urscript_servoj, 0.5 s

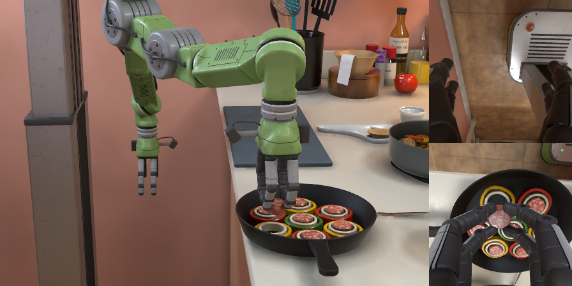R joints 55 6 57 41 48 -132 -102, 362 -597 987, 0 1 -100, -10 100 1, 8, tips 19 -12 146, 18 11 146, -18 10 146, -18 -12 146. L joints 86 -64 67 41 14 -53 17, 86 283 679, 0 0 -100, 0 -100 0, 126, tips 18 74 147, 18 -74 147, -18 -74 147, -18 74 147. Torso joints 825. Base. Camera 211 -1710 1455, 4 95 -31, 100 -4 0
servoj([0.9590, 0.1052, 0.9949, 0.7177, 0.8461, -2.2991, -1.7836]) # right
rq_move(240) # right
set_thumb([0.019, -0.012, 0.146]) # right
set_index([0.018, 0.011, 0.146]) # right
set_middle([-0.018, 0.010, 0.146]) # right
set_ring([-0.018, -0.012, 0.146]) # right
servoj([1.5093, -1.1104, 1.1739, 0.7227, 0.2414, -0.9165, 0.3027]) # left
rq_move(0) # left
set_thumb([0.018, 0.074, 0.147]) # left
set_index([0.018, -0.074, 0.147]) # left
set_middle([-0.018, -0.074, 0.147]) # left
set_ring([-0.018, 0.074, 0.147]) # left
set_torso([0.825])
set_base([0.000, 0.000, 0.0000])

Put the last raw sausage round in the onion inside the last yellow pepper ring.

servoj([0.9707, 0.1297, 0.9539, 0.7191, 0.8167, -2.2615, -1.8209]) # right
rq_move(255) # right
set_thumb([0.019, -0.010, 0.145]) # right
set_index([0.018, 0.006, 0.144]) # right
set_middle([-0.018, 0.007, 0.144]) # right
set_ring([-0.018, -0.007, 0.144]) # right
servoj([1.5086, -1.1101, 1.1738, 0.7224, 0.2408, -0.9164, 0.3036]) # left
set_base([0.000, 0.000, -0.0001])
